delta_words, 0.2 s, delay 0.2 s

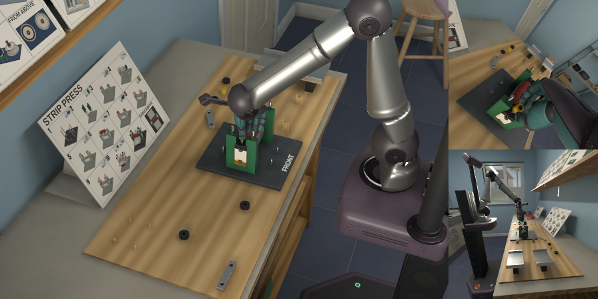R 52 1076 1300, 0 100 5, 20 -5 98, 14, tips 15 32 125, 21 62 126, 4 61 125, -12 56 122, -28 58 110. Base. Camera 1237, 0 66 75, 100 0 0

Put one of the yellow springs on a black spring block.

R down 11 tipnear 1 tipright 1 close 2t500502499i500498499m500500500r500500500l500500500 B500500500
